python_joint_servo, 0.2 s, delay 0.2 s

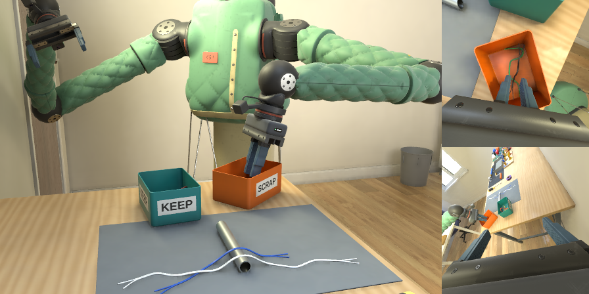R joints 48 44 -22 119 -104 76 23, 769 -209 306, 52 65 -55, 58 -74 -33, 110. L joints 68 59 -70 108 -100 78 -1, 780 308 56, 19 -21 -96, -73 -68 0, 20. Torso joints 586. Camera 1665 565 352, -91 -34 -25, -35 94 0
right.servo_j([0.832, 0.769, -0.376, 2.071, -1.813, 1.332, 0.395])
right.gripper.move(0.110)
left.servo_j([1.189, 1.029, -1.220, 1.884, -1.754, 1.353, -0.011])
left.gripper.move(0.020)
torso.move(0.586)

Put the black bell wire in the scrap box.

right.servo_j([0.830, 0.770, -0.375, 2.072, -1.813, 1.331, 0.395])
left.servo_j([1.197, 1.133, -1.138, 1.964, -1.667, 1.217, -0.038])
left.gripper.move(0.066)
torso.move(0.587)
